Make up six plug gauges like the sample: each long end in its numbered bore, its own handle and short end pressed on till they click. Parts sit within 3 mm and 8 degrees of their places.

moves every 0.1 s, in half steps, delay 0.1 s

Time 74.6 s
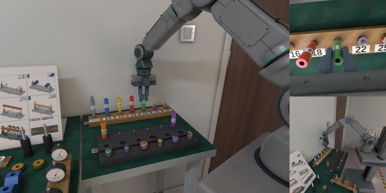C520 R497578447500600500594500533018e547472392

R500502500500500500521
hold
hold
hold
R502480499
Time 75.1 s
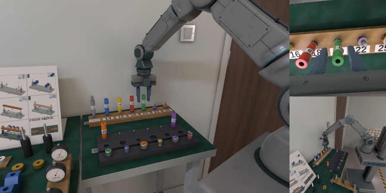C520 R497578447500600500594500533039e547472392

R500448500
R514434488e527462479
R539450466500502500503
R565478446
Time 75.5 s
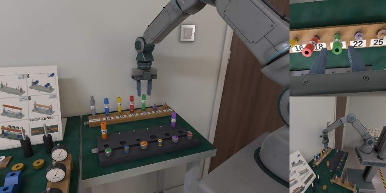C520 R501568444500600501594500533042e552465388

R572496438
R573508437
R573516437
R573520437
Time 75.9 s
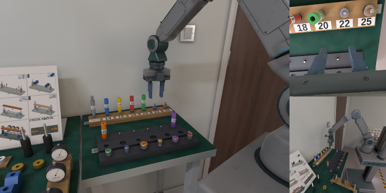C520 R515569432499600501595500532042e560455379

R573524437
R566526444
R553528455
R536526470
